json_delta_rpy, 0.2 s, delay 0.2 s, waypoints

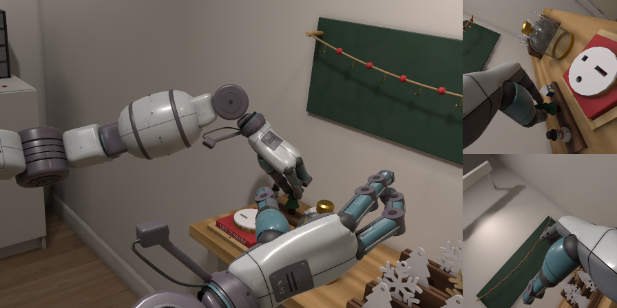R 741 -206 317, 65 75 12, 70 -65 30, 119, tips 21 -14 152, 30 130 154, 6 130 155. L 1009 250 80, 52 8 -85, -28 96 -8, 5, tips 21 -39 153, 24 -73 155, 8 -54 93. Camera 409 -632 557, 41 84 -35, 91 -41 8

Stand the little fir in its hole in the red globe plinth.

{"right": {"position": {"x": -0.2, "y": 0.2, "z": 0.1}}, "left": {"position": {"x": 0.5, "y": -0.4, "z": 5.3}, "rotation": {"roll": -0.1, "pitch": 0.0, "yaw": -0.5}, "grip": 0.00, "thumb": {"thumb_x": 0.9, "thumb_y": -7.8, "thumb_z": -1.6}, "index": {"index_x": 1.1, "index_y": 7.9, "index_z": -2.5}, "middle": {"middle_x": 0.0, "middle_y": 0.0, "middle_z": -3.0}}}
